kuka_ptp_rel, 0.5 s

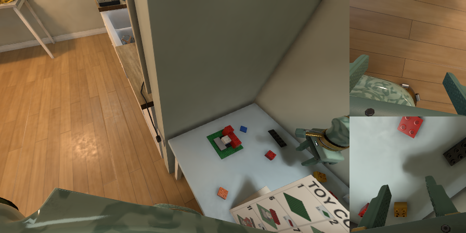R joints 93 72 -119 97 -119 71 -81, 413 -460 832, 0 -7 -100, 100 0 0, 52. L joints -37 2 -1 74 -10 -52 -21, -59 315 513, -20 30 -93, 84 55 0, 110. Torso joints 336. Base. Camera 139 12 1363, 58 10 -81, 16 -99 0

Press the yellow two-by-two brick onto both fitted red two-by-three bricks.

R: PTP_REL {A1 -6.43, A2 5.38, A3 0.73, A4 -11.37, A5 6.38, A6 -7.03, A7 -1.86}
L: PTP_REL {A1 0.02, A2 0.02, A3 0.00, A4 -0.02, A5 0.06, A6 -0.01, A7 -0.04}
